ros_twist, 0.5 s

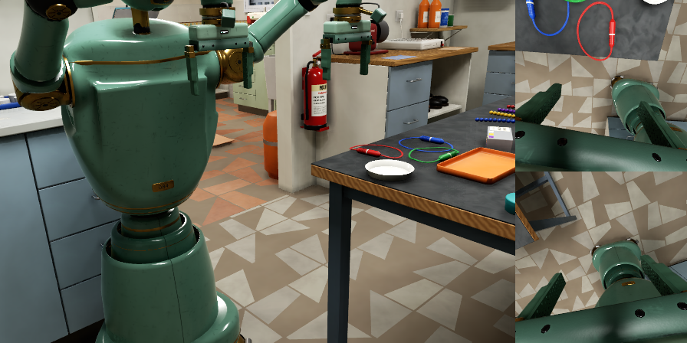R 409 71 1049, -1 0 -100, 0 -100 0, 110. L 392 420 1040, -2 0 -100, 0 -100 0, 110. Camera 1246 -338 1187, -82 47 -33, 51 86 -4

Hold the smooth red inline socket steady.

right_twist: {linear: {x: -0.007, y: 0.000, z: -0.060}, angular: {x: 0.00, y: -0.02, z: 0.00}}
right_gripper: {position: 0.110}
left_twist: {linear: {x: 0.028, y: 0.001, z: -0.091}, angular: {x: -0.01, y: 0.09, z: 0.00}}
left_gripper: {position: 0.110}
